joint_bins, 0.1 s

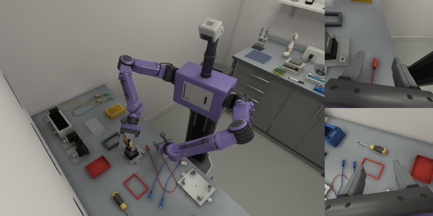R joints 118 47 62 109 55 49 42, 621 -127 1080, 69 28 -67, 37 -93 0, 60. L joints 109 19 47 95 17 -52 86, 417 -63 955, -38 -73 -57, -89 46 1, 60. Torso joints 777. Base. Camera 1011 349 1933, -60 -41 -69, -58 81 3

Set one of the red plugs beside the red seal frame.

128 128 128 128 128 128 128 163 127 128 128 127 128 128 128 163 128 128 128 128
